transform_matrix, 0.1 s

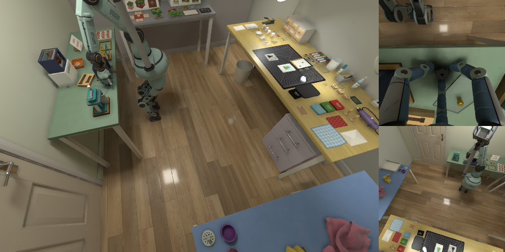R 239 254 835, 1 1 -100, 44 90 1, 38, tips 0 -27 147, 23 13 147, -23 13 147. Base. Camera -240 1318 1760, -10 -50 -86, -98 18 1
matrix: -0.900 0.436 0.007 0.239 0.436 0.900 0.006 0.254 -0.004 0.008 -1.000 0.835; gripper: 0.038; thumb: 0.000 -0.027 0.147; index: 0.023 0.013 0.147; middle: -0.023 0.013 0.147
base: 0.000 0.000 0.000

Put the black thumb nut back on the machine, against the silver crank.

matrix: -0.900 0.435 0.007 0.239 0.436 0.900 0.006 0.254 -0.004 0.009 -1.000 0.834; gripper: 0.030; thumb: 0.000 -0.021 0.147; index: 0.018 0.010 0.147; middle: -0.018 0.011 0.147
